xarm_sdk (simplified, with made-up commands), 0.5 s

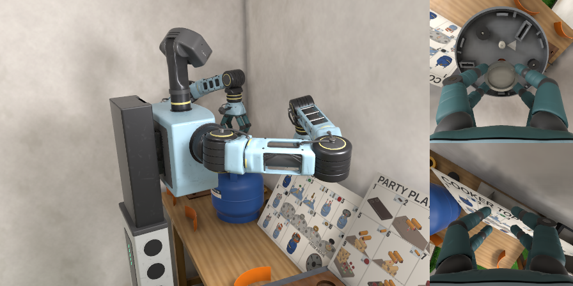R 461 -118 992, 25 11 -96, 42 -91 0, 32, tips 19 -24 131, 19 24 131, -19 24 131, -19 -24 131. L 331 175 1048, 0 0 -100, -42 91 0, 40, tips 19 28 131, 19 -28 131, -19 -28 131, -19 28 131. Base. Camera -308 -1053 1466, 39 87 -31, 90 -42 -5
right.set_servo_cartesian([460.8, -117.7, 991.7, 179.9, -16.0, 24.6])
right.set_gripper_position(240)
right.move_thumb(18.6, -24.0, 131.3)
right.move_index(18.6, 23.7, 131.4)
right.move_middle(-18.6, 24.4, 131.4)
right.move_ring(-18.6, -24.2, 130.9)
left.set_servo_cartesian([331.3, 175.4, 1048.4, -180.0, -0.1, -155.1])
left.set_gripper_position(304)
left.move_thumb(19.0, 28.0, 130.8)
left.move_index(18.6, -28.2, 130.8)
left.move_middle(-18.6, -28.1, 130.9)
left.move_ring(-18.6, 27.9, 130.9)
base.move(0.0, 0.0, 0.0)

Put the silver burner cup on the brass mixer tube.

right.set_servo_cartesian([460.7, -117.7, 991.8, 180.0, -16.0, 24.6])
right.set_gripper_position(238)
right.move_thumb(19.1, -23.4, 131.5)
right.move_index(18.6, 23.5, 131.4)
right.move_middle(-18.6, 24.3, 131.5)
right.move_ring(-18.6, -24.4, 130.6)
left.set_servo_cartesian([330.1, 175.0, 1027.9, -180.0, -0.1, -155.1])
left.set_gripper_position(191)
left.move_thumb(18.6, 18.5, 128.8)
left.move_index(18.6, -12.9, 127.1)
left.move_middle(-18.6, -12.1, 127.1)
left.move_ring(-18.6, 12.2, 127.2)
base.move(-0.1, 0.0, 0.0)
